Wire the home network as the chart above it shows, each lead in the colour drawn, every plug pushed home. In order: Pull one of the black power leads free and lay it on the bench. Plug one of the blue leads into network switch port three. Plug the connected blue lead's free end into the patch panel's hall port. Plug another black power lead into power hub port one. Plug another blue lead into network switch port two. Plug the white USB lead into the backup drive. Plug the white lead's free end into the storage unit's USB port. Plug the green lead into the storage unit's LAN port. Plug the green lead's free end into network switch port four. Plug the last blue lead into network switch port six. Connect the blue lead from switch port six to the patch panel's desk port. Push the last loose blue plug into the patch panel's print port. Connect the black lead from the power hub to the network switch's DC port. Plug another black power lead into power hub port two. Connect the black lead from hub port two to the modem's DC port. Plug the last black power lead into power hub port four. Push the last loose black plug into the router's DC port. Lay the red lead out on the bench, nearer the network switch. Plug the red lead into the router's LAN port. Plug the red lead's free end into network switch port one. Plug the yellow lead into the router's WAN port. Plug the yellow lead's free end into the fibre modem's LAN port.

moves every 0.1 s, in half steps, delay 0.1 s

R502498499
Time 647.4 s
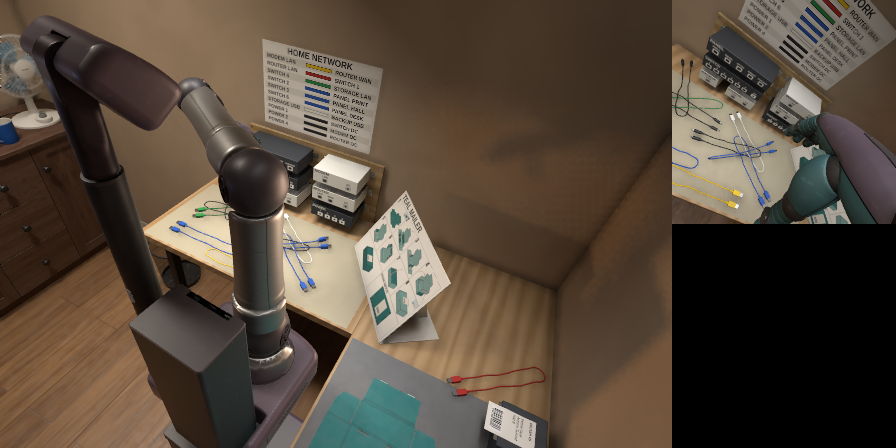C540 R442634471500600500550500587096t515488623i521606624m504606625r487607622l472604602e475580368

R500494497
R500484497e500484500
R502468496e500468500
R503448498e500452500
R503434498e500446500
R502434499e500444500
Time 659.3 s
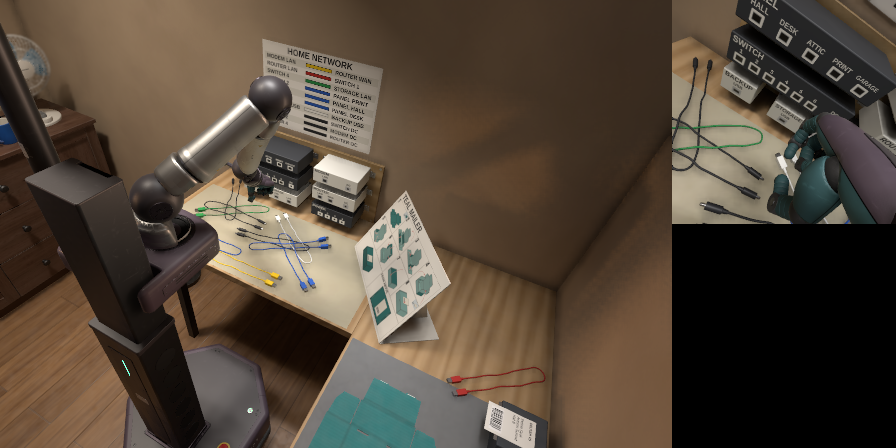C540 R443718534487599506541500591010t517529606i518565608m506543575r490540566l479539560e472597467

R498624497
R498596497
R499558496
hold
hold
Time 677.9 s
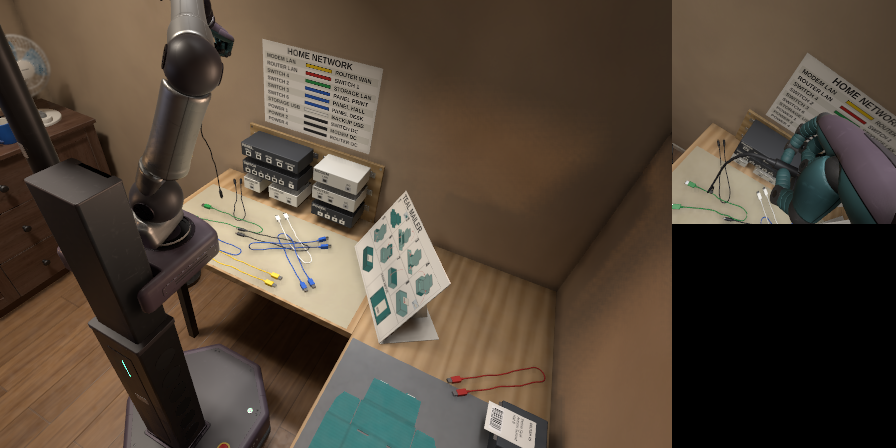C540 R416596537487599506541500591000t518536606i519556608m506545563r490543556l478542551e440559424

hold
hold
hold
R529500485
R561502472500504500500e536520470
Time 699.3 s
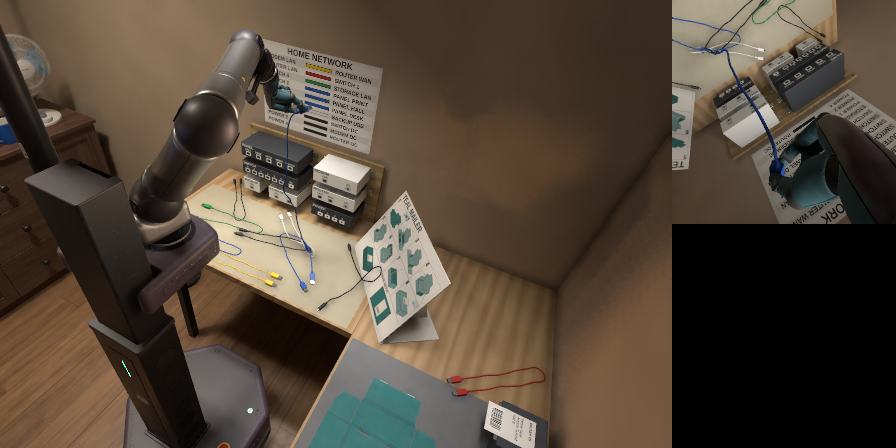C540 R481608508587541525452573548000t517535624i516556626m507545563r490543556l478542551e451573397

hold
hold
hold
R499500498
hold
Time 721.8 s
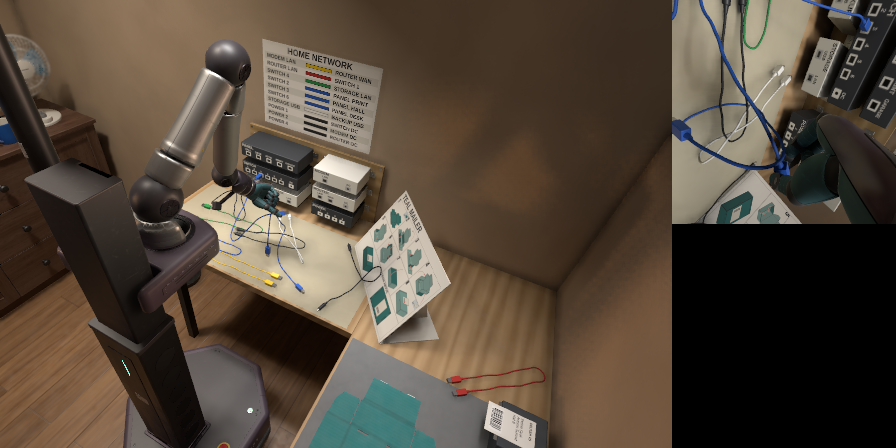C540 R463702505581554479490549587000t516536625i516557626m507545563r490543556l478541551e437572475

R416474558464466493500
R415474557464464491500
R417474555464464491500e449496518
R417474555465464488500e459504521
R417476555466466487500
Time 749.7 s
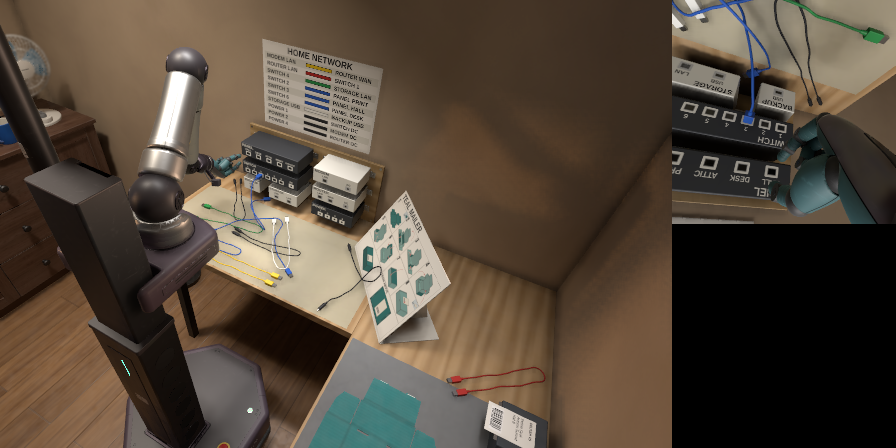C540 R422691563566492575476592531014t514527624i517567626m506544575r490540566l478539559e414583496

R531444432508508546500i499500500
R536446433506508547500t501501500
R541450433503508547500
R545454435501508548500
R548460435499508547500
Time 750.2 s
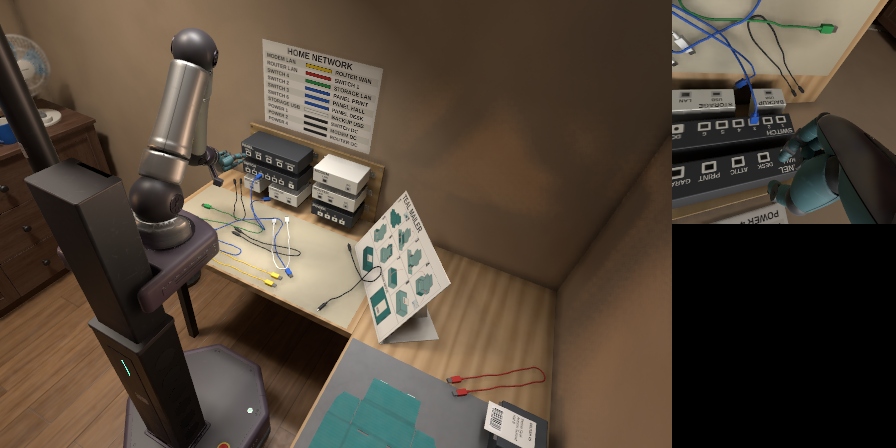C540 R429681549570512571449578537013t515527624i516567626m506544575r490540566l478539559e425568476

R545468442498508543500e553458390
R541478450497506534500e570478401
R536482458496506529500e587496408
R537484462497504527500e595508405
R540482460496506529500e594512393
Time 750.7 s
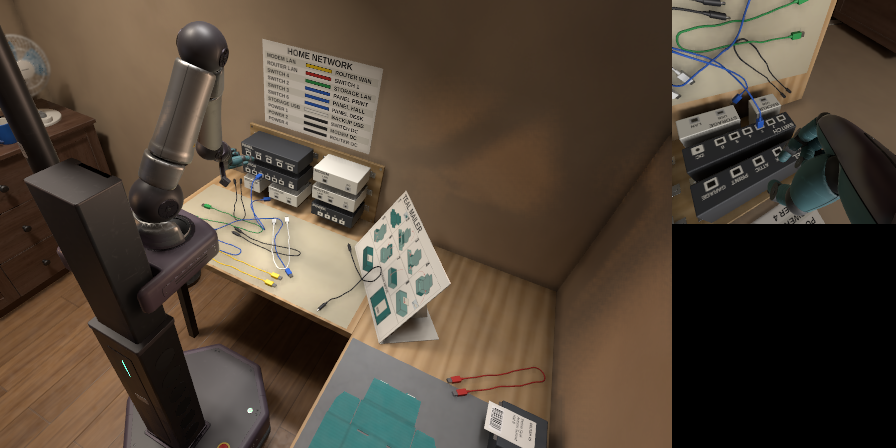C540 R437677539567532567432563538013t515528624i516567626m506544575r490540566l478539559e439563455

R547482455496506532500e586518382
R553480451495508538500e572520369
R560476446492508542500e555520362
R564476441489508544500e532514368
R567476439488508545500e505504387
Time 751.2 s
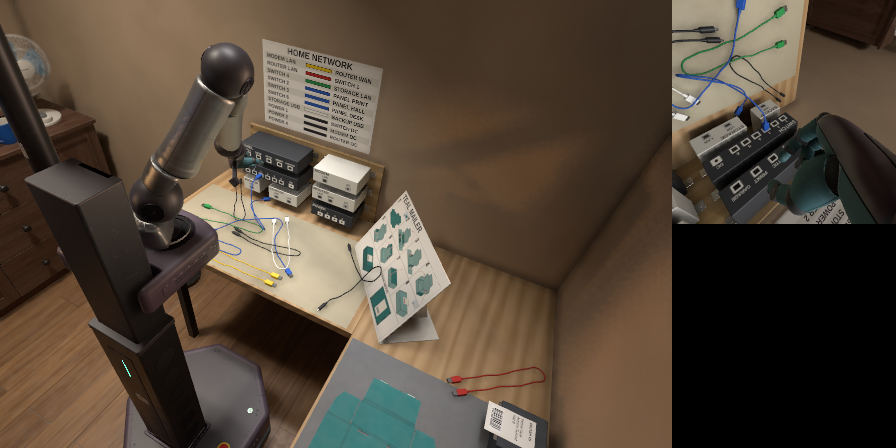C540 R447674530560551562420546539013t515528624i516567626m506544575r490540566l478539559e453566430

R567476439485508545500e476490419
R565476440485508545500e453476457
R565476443482508544500e441466492
R567478442480508545500e442466518
R567478442479508544500e455474534
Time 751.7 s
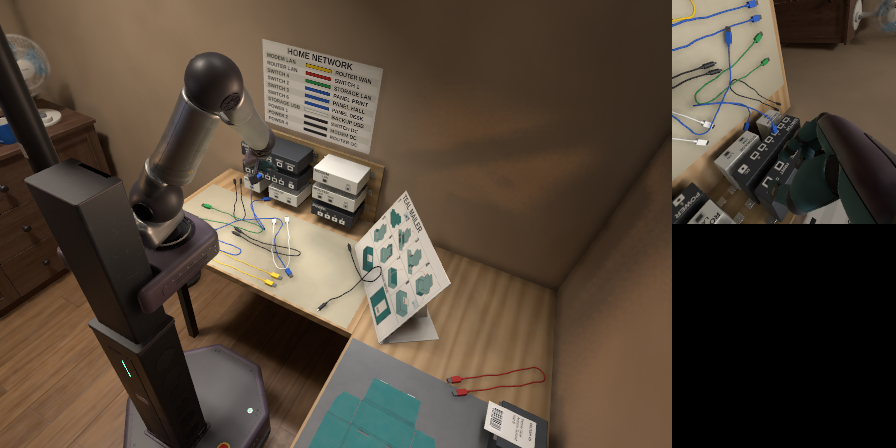C540 R460670517543574552412524540013t515528624i516567626m506544575r490540566l478539559e445562421

R567478442476508543500e480488531
R570476439474508540500
R575478433473508538500e519508521
R581482424476508532500e524510513
R586488414483506521500e522510511
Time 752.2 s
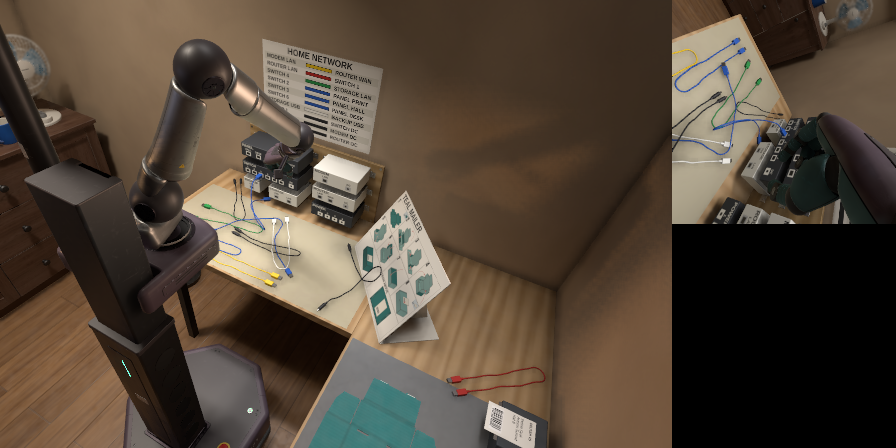C540 R475666503520592535410503544013t515528624i516567626m506544575r490540566l478539559e445562426

R576510423491502511500e527514508
R553538444e536520509
R527548469e534520510
R510536486e521512510
hold
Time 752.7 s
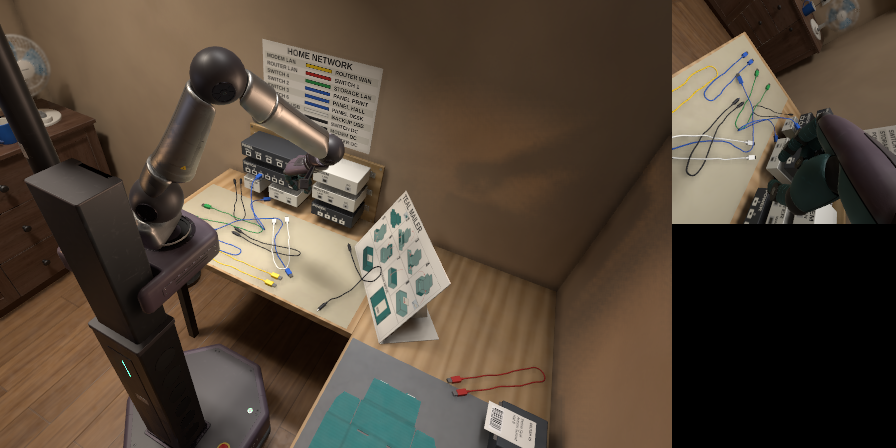C540 R485671492515594531410500544013t515528624i516567626m506544575r490540566l478539559e451565427

hold
hold
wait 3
R497500499
R497500502
hold
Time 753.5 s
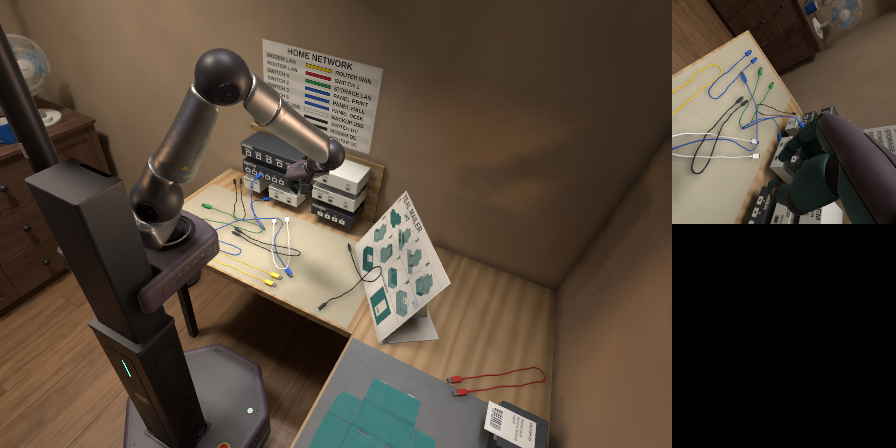C540 R486672492516594531410500544013t515528624i516567626m506544575r490540566l478539559e451565428

hold
R499498498
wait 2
R483516514
R468534534498500497500e507504527
R447558556494498492500e507506549
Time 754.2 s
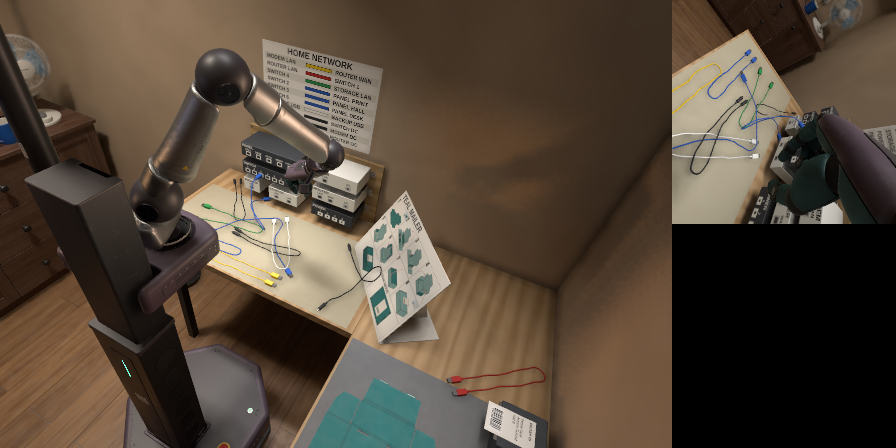C540 R484675494516594531410500544013t515528624i516567626m506544575r490540566l478539559e452565429

R435570574491494484500e503504571
R424576584490492478500e495504584
R417570591490490475500e486504595
R411558596489490474500e470502601
R406546599491490472500e455500607
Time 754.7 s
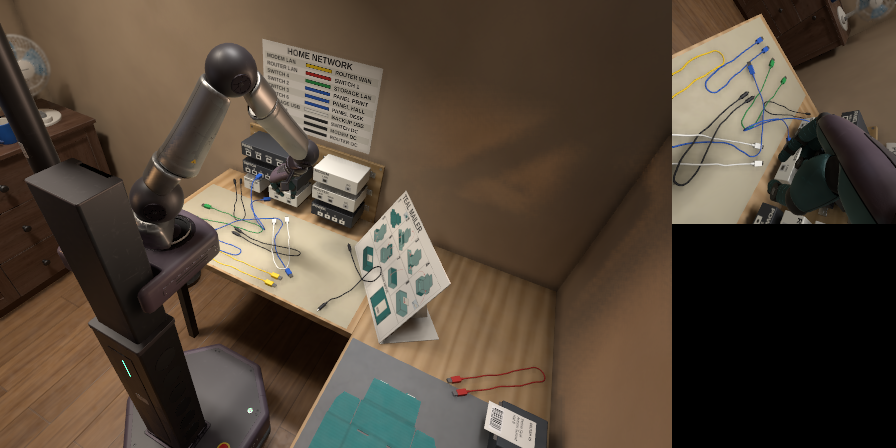C540 R470689511527593525409515539013t515528624i516567626m506544575r490540566l478539559e450566446

R404532603489490471500e437496609
R403522606491490472500e418496613
R402514607491490472500
R402512607491490472500
R402512607492490471500
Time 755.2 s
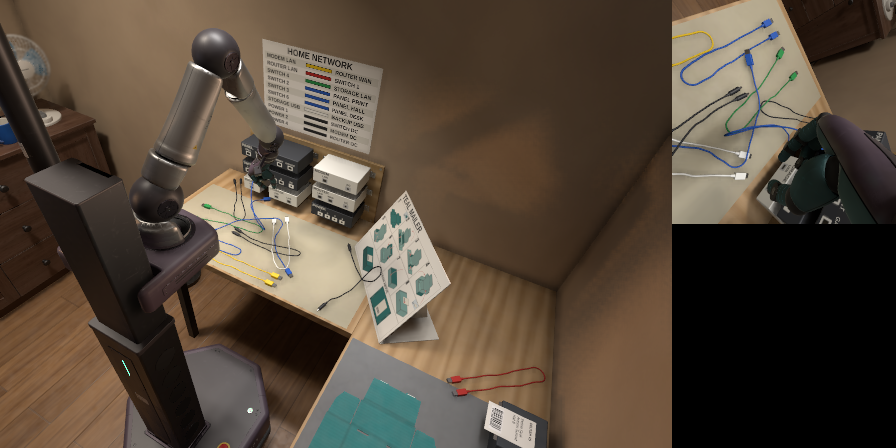C540 R451694532543588521412536531013t515528624i516567626m506544575r490540566l478539559e435566468

R402512607492490471500
R400512608492490471500
R400518606492490471500e347544592
R404534601492490471500e333562589
R413556589494490470500e327586588
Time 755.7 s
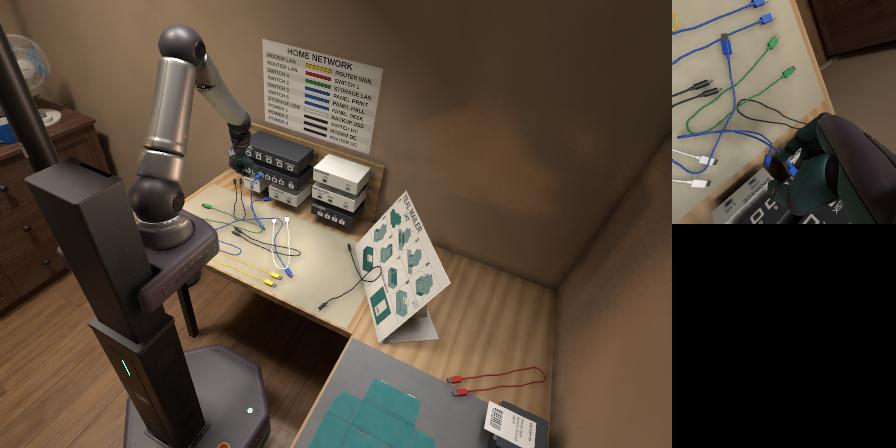C540 R433698554558579518419554523013t515528624i516567626m506544575r490540566l478539559e408573488

R431586570495490472500e338606583
R453612545495488472500e356624573
R474630523496490476500e392628565
R488634508496492481500
R497624499
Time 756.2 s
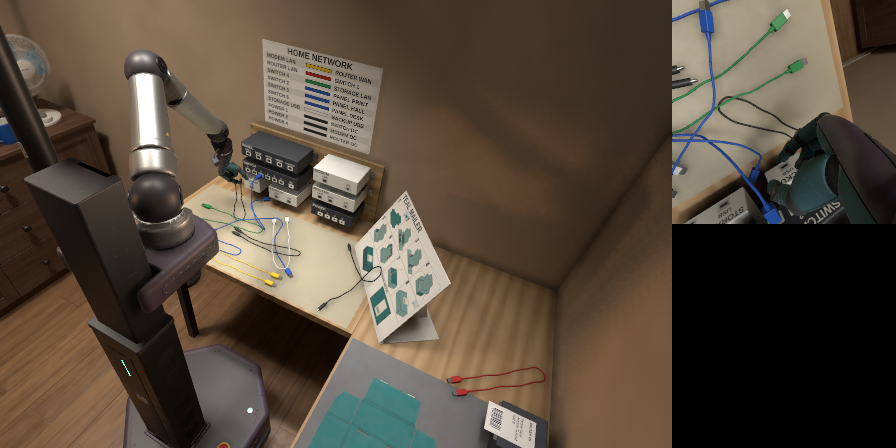C540 R423719564571568519429569515013t515528624i516567626m506544575r490540566l478539559e381597503

R502610496
R512582499
R521556502
R529538507
R533532506
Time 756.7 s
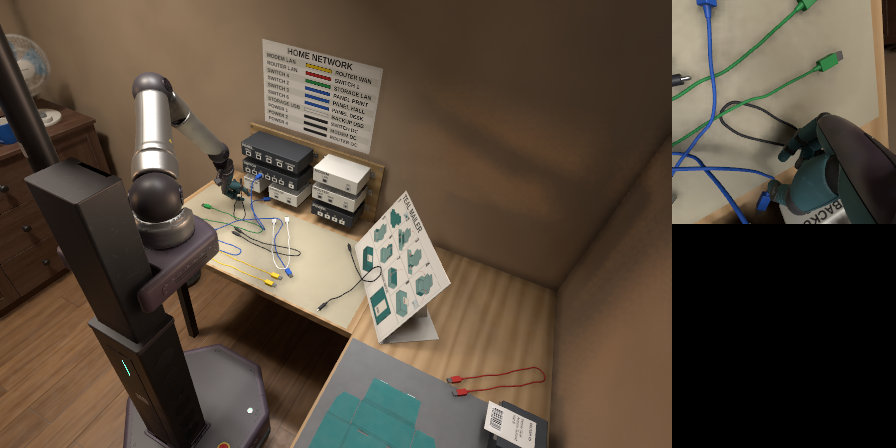C540 R426736565572566520431571514013t515528624i516567626m506544575r490540566l478539559e382610509

R535530508
R533528506
R522518504
hold
hold
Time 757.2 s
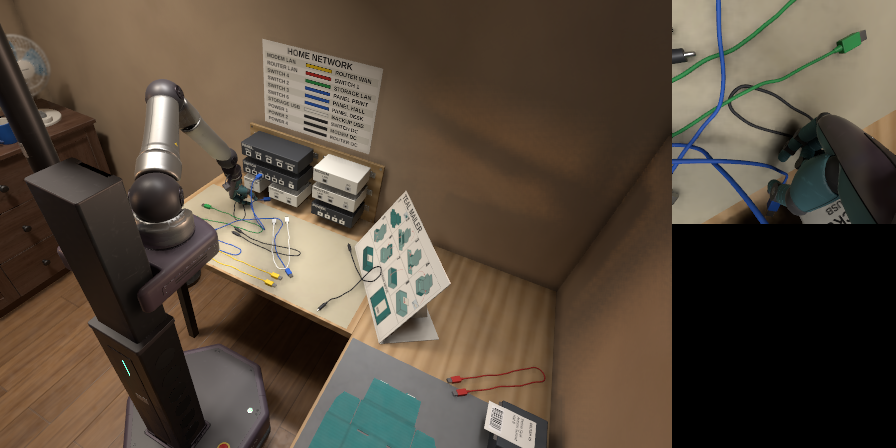C540 R432741566572567520431571514013t515528624i516567626m506544575r490540566l478539559e387614512

hold
hold
hold
R503498498
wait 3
Rt500504500i500494499
hold
Rt500504500i500494500
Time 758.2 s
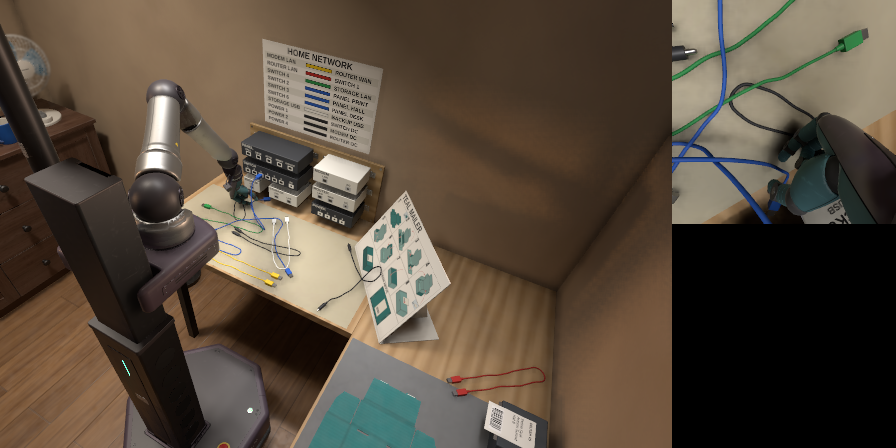C540 R432741566572567520431571514009t515530624i516564625m506544575r490540566l478539559e388614512

Rt500504500i500496500
Rt500504500i500496500
Rt500504500i501495500
Rt500504500i500496500
Rt500504500i501495500
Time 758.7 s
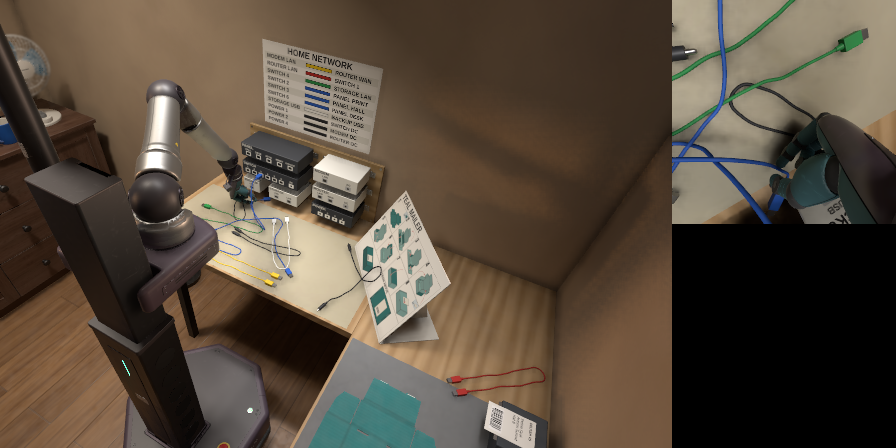C540 R432741566572567520431571514000t515536624i516557626m506544575r490540566l478539559e388614512

Rt500504500i501495500
Rt500504500i501495499
Rt500505500i501493499
Rt500506499i501494498
Rt500507499
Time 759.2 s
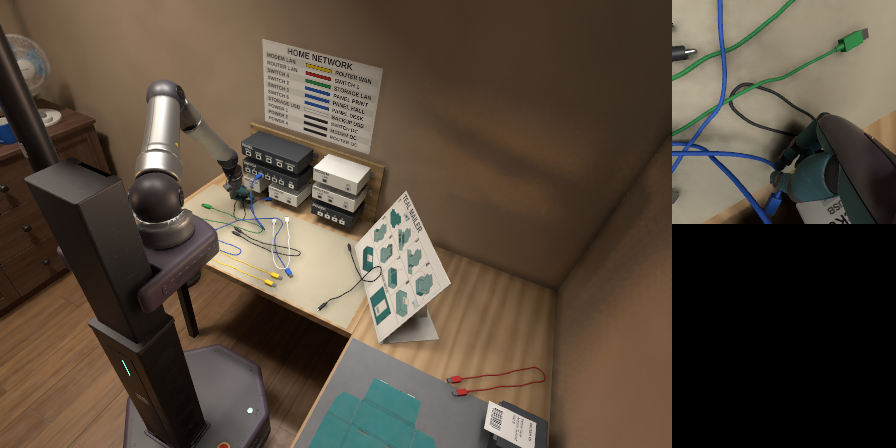C540 R432741566572567520431571514000t515539625i517554626m506544575r490540566l478539559e388614512

Rt500505499i500495499
Rt500509497i501491497m500500498r500500499l501500499
Rt501513495i502485495m500500497r500500497l501500497
Rt501514495m500500497
Rm500500497r500500497l501500497
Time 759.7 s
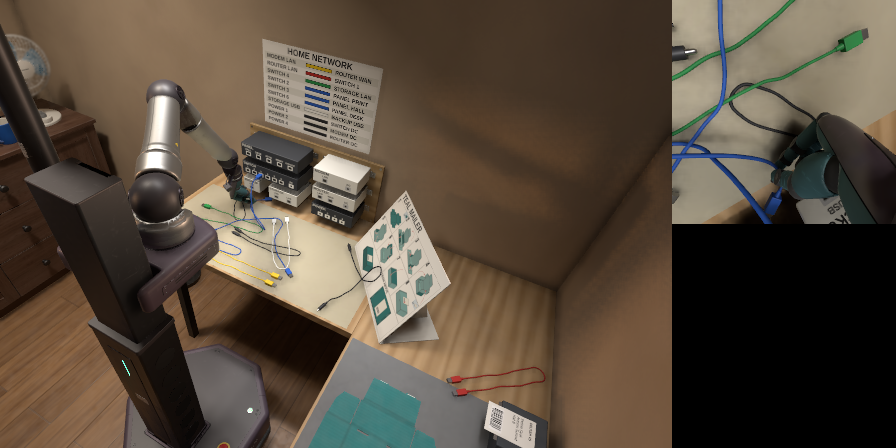C540 R432741566572567520431571514000t515540625i516553626m506544572r490540564l479539557e388614512

Rt501514495i502487495m500500497r500500497
Rm500500497l500500498
Rm500500497r500500497l500500498
Rm500500497l500500498
Rm500500497r500501497l500501498
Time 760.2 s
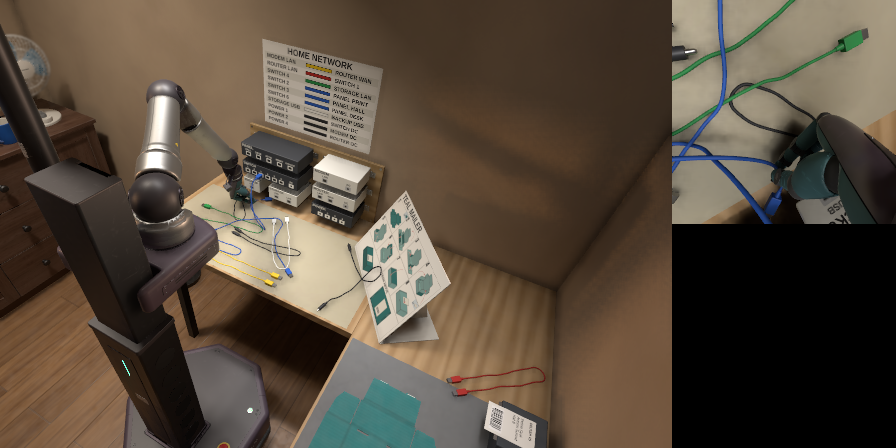C540 R432741566572567520431571514000t515541625i516553626m506544567r490540560l479539554e388614512

Rm500500497l500501498
Rm500500497r500501498
R492496491m500501498r500501499l500501499
R475494481
R449482469502496499500r499501499l500501499
